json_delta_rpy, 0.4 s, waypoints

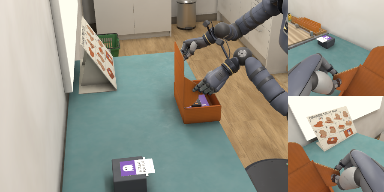R 556 -143 183, 56 42 -71, 61 -80 1, 0, tips 14 42 123, 16 54 126, 6 45 63, -10 42 56, -22 42 51. L 549 146 183, 58 -39 -71, -57 -82 -1, 0, tips 15 -41 123, 16 -53 126, 6 -45 62, -10 -43 56, -22 -42 51. Base. Camera 842 1507 952, -5 -87 -50, -100 8 -4

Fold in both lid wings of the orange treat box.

{"right": {"position": {"x": -24.3, "y": 36.0, "z": -11.3}, "rotation": {"roll": 7.3, "pitch": -8.3, "yaw": -13.8}, "thumb": {"thumb_x": 4.4, "thumb_y": 10.4, "thumb_z": -3.8}, "index": {"index_x": 3.3, "index_y": -16.2, "index_z": -6.1}, "middle": {"middle_x": 0.0, "middle_y": 0.0, "middle_z": -0.1}, "ring": {"ring_x": 0.0, "ring_y": 1.0, "ring_z": -0.9}, "little": {"little_x": 0.4, "little_y": 0.0, "little_z": -0.2}}, "left": {"position": {"x": -22.8, "y": -36.3, "z": -11.4}, "rotation": {"roll": -6.7, "pitch": -9.0, "yaw": 13.9}, "thumb": {"thumb_x": 3.5, "thumb_y": -10.4, "thumb_z": -3.9}, "index": {"index_x": 2.5, "index_y": 14.9, "index_z": -6.1}, "middle": {"middle_x": 0.0, "middle_y": 0.0, "middle_z": -0.1}, "ring": {"ring_x": -0.2, "ring_y": -0.2, "ring_z": -0.3}, "little": {"little_x": 0.7, "little_y": 0.8, "little_z": 0.6}}, "base": {"forward": 0.1, "left": 0.0, "turn_left": 0.0}}
